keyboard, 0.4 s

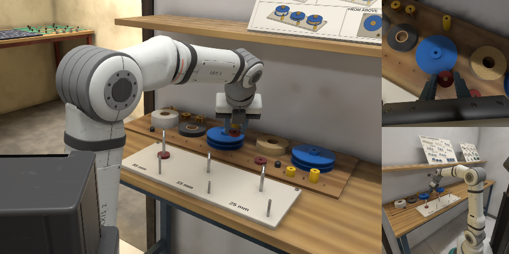R 131 365 877, 4 86 51, 100 -2 -5, 32. Base. Camera 438, 1 38 92, 100 -3 0

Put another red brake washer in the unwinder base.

> a47 r17 s75 k2 q6 j1 x10
